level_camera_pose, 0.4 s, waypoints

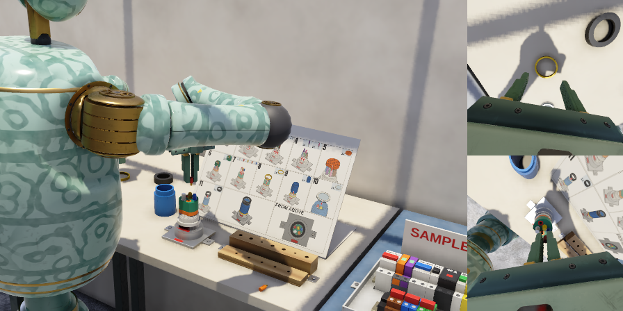R -96 584 1325, 0 100 0, 89 0 45, 9. L -347 672 1678, -1 100 0, 54 1 -84, 64. Base. Camera 748, 1 37 93, 100 -2 0
R476646581500600500589500545009 L413668670499600500554501416064 B500500500

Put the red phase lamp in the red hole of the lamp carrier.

R472653584500600500589500545006 L413668669
